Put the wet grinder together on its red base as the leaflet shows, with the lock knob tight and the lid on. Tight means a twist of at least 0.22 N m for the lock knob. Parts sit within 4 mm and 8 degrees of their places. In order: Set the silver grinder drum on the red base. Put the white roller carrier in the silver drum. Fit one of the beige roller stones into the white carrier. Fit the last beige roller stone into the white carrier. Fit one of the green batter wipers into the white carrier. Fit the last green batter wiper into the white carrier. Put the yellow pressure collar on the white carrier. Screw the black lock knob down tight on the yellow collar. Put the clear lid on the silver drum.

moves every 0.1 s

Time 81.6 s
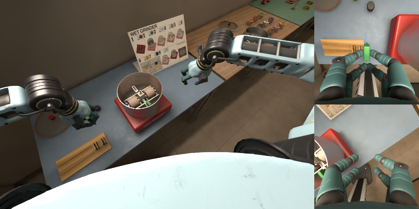C562 R533609340494595529600505504034t518475631i519525631m481525631r481475631e605553290 L425614292494599508580500560009t519512630i519488631m481496630r481507630e369551241

L518421500
L518423498500500500500
L520430502501500499500
L524444514504500499500
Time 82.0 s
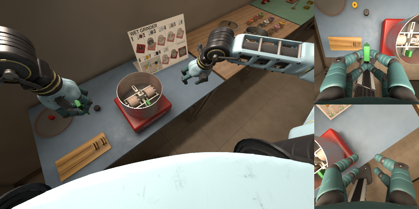C562 R533609340494595529600505504034t518475631i519525631m481525631r481475631e605552290 L431589293494599509580499560009t519512630i519488631m481496630r481507630e371541245

L529460529506500498500
L535476546508500497500
L540488558508501496500e529486547
L542496565e536489551
